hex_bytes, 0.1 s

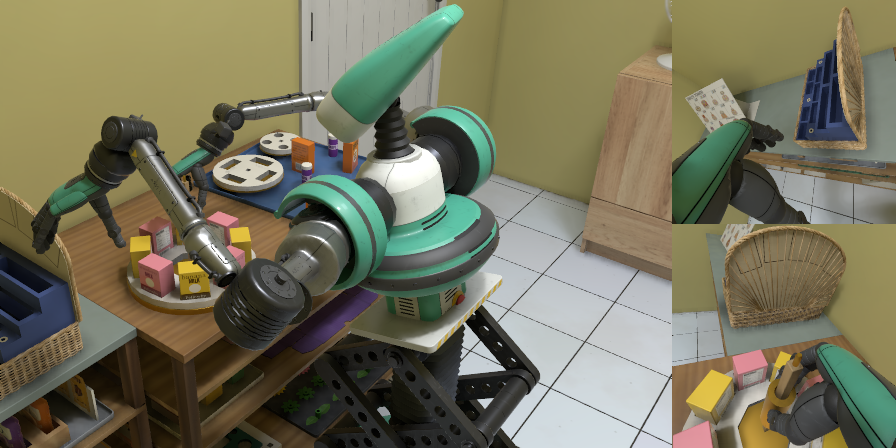R -304 824 1413, 8 92 -39, -98 0 -21, 26, tips 15 26 124, 23 68 125, 7 68 125, -10 42 56, -22 41 51. L -398 665 1039, 1 100 -1, 100 -1 -2, 96, tips 15 12 123, 21 -106 124, 4 -106 125, -13 -107 122, -28 -104 102. Base. Camera 1753, 1 52 86, 100 -2 0

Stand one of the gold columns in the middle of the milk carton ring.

7AB8028B9800800800E04800800800800800800800800800800800800800800800800800800800800800000800800800800800800800800800800800800800800800800800800
